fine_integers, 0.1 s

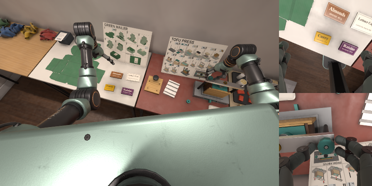R 437 -541 211, 0 1 -100, 42 91 1, 34, tips 0 -26 146, 12 25 147, -12 25 147. L 590 192 266, 0 0 -100, 0 -100 0, 126, tips 0 75 145, 12 -74 147, -12 -74 147. Base. Camera 113 -9 832, 39 -4 -92, -11 -99 0
43668,-54120,21062,-6721,-30686,-83,3439,0,-2641,14556,1152,2506,14706,-1152,2510,14658,58971,19184,26577,-31406,-10,32,12610,0,7514,14545,1151,-7406,14654,-1152,-7406,14654,0,0,0

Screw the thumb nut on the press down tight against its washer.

43701,-54178,21012,1097,-31363,-98,3451,0,-2608,14552,1151,2516,14700,-1151,2462,14651,58979,19196,26567,-31409,-10,25,12610,0,7516,14543,1152,-7410,14652,-1151,-7410,14652,-17,9,0
